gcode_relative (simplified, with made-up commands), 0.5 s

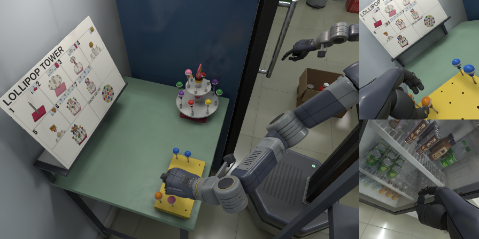R 261 -310 856, -2 -21 -98, 100 -7 0, 0, tips 33 78 95, 29 110 122, 6 40 64, -10 37 59, -22 38 55. L 474 573 909, 26 -8 -96, -96 -3 -26, 33, tips 15 -23 125, 24 -71 125, 6 -71 125, -10 -40 66, -21 -39 60. Base. Camera 303 864 1652, 30 -55 -78, -89 -46 -1

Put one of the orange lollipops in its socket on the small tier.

T1 G91 G1 X0.0 Y-0.3 Z-0.1
T2 G91 G1 X2.3 Y1.1 Z-19.9 A0.4 B0.3 C0.5 S18.2
T2 M100 (thumb) -0.2 -6.0 0.0
T2 M100 (index) 0.0 7.1 0.0
T2 M100 (middle) 0.0 7.5 0.0
